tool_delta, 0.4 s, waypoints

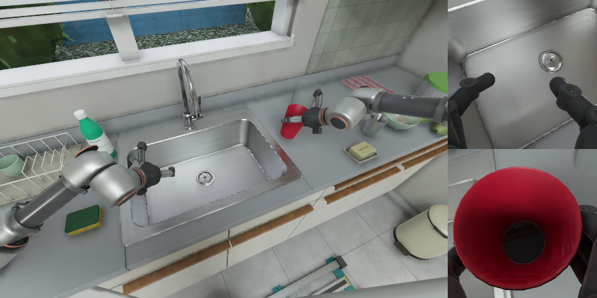R 297 509 619, -27 66 70, 96 12 25, 78, tips 0 -51 145, 23 44 147, 0 45 147, -23 41 146. L -220 538 391, 9 69 71, 99 0 -12, 60, tips 0 40 145, 23 -100 132, 0 -38 147, -23 -102 129. Base. Head -6 48. Camera 806, 0 74 67, 100 0 0

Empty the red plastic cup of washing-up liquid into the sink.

R491392511520500495486t500510500i500495500m500494500r500494499 L500500500500500500501t500500500i500496496m500500500r500501501 B500500500
